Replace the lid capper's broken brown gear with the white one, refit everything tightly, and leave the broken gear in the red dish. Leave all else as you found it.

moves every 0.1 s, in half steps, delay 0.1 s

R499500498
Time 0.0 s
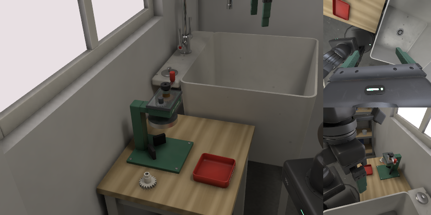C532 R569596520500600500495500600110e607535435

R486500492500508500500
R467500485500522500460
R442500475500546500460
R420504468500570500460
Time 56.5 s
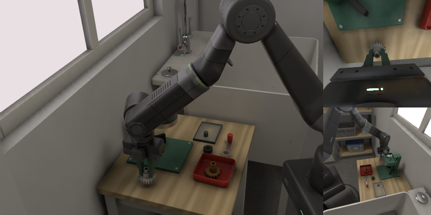C532 R475683447500600500593500463021e540561430

R511398519500508500500
R513396525500510500500
R515398531500510500500
R516402539500510500500
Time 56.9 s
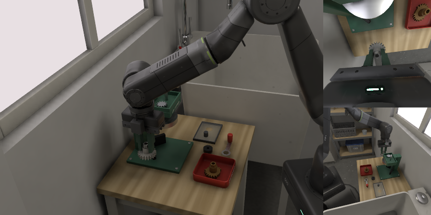C532 R477662451500600500590500457021e552552432

R518404544500510500500
R522408549500512500500
R526412552500512500500
R528418560502510499500
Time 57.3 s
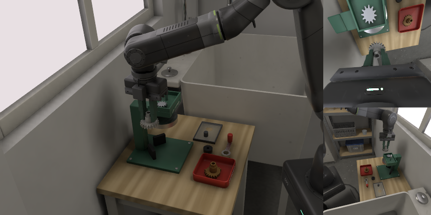C532 R481641460500600500587500450021e563546435

R531424567502510499500
R535434577500510500500
R536448581500508500500
R535474577500506500500
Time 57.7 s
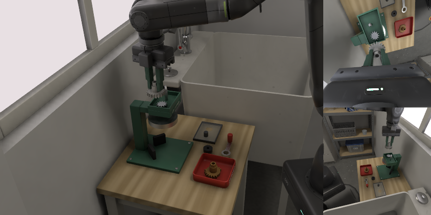C532 R487625475500600500583500443021e570543439

R531502567502506499500
R520526544
R509536518500502500500
R503526503
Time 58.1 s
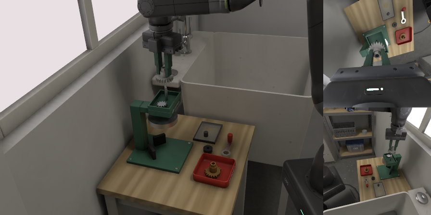C532 R493624489500600500580500440021e571543444

hold
hold
hold
R504508499502500499500
R504518499
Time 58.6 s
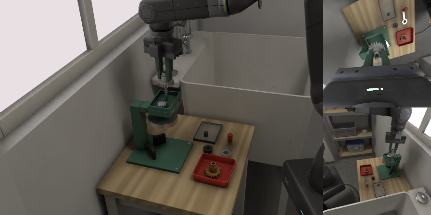C532 R493628490500600500580500440021e570544444

R501522497
R501518497
R502516499
R502516499
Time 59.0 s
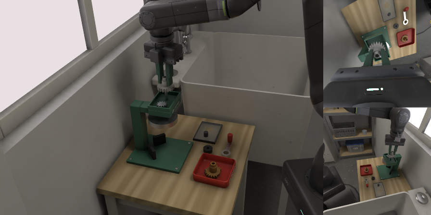C532 R493632489500600501580500440021e569544445

R502522499
R502526499
R502524499
R502520499
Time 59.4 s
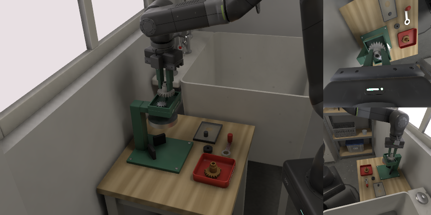C532 R493637490500600501580500440021e568545445

R501516497
R501512497
R502510499
R502510499
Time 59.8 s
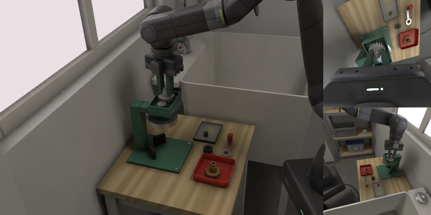C532 R493641489500600501580500440021e566546446

R504506499
hold
hold
R502500499500500500521
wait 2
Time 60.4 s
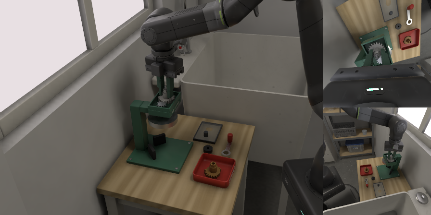C532 R493642490500600500580500440021e566546446

hold
hold
hold
R501490497
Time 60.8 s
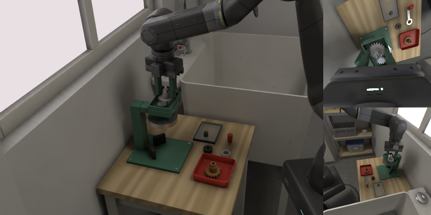C532 R493643490500600500580500440042e566546446

R501476497
R504460499
R502448499
R509444501500496500500
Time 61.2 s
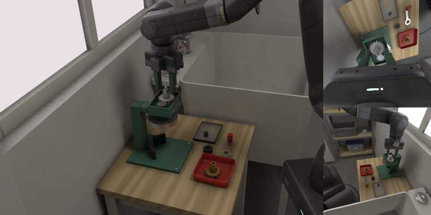C532 R493637490500600501580500440042e567545445

R523448504500486500500
R547464512500474500490
R570492521500464500500
R582520525500452500500
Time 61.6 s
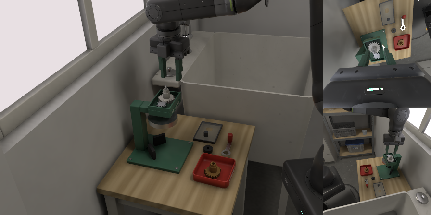C532 R500628492500600501587500451042e574543444

R582542525500444500500
R574558522499440498500
R564570519501436497500
R554580514502432499500
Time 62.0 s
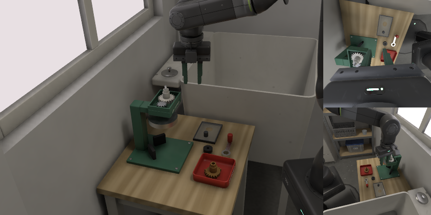C532 R516638497500600500600500491032e581540445

R545588511500432500500
R533592509500436500500
R522596507500438500500
R513596501500444500500
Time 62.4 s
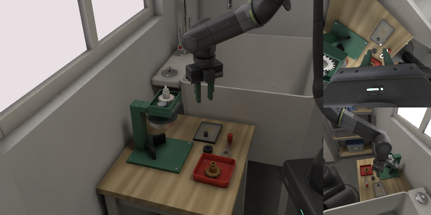C532 R525658500500600500592500539032e579542449

R506594500500452500500
R502582499502464499500
R502562499502480499500
R501538497500490500500
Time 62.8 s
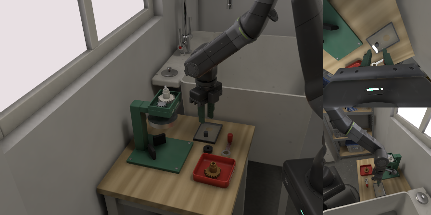C532 R526677500500600500575500566032e568547456

hold
R500502500
hold
hold
R501520497
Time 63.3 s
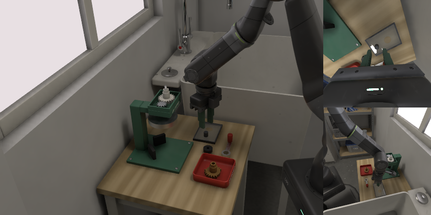C532 R526680500500600500573500568032e564549458

R501542497
R501554497
R501548497
R501528497
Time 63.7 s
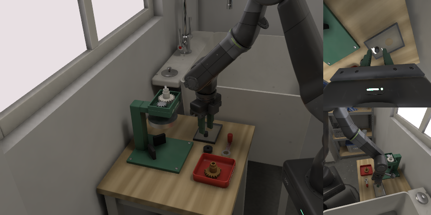C532 R526688500500600500573500568032e560553461

hold
R502498499
R502498499501500502468
hold
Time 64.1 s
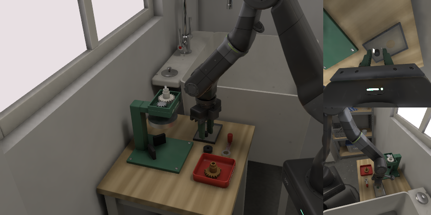C532 R526692500500600500573500568032e557555462

hold
hold
hold
hold
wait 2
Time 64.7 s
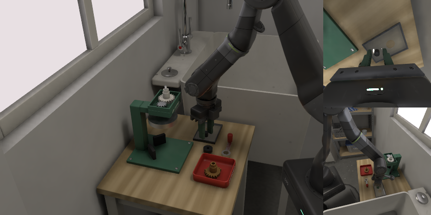C532 R526692500500600500573500568029e557555462

hold
hold
R501496497
R501488497
R501472497
